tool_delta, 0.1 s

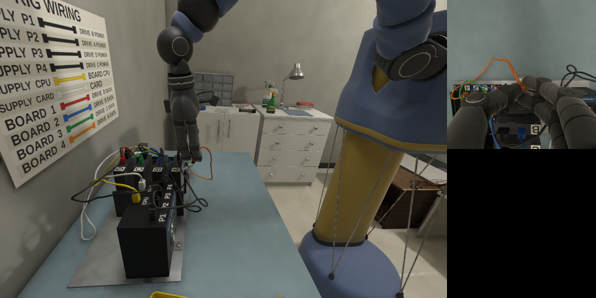R -66 243 501, 15 99 6, 2 6 -100, 0, tips 0 -9 176, 15 11 178, -15 4 175. Base. Camera 1231, 3 41 91, 100 -7 0

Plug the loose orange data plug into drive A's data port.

R499499502495493516500t500510496i500484493m500497498 B500500500
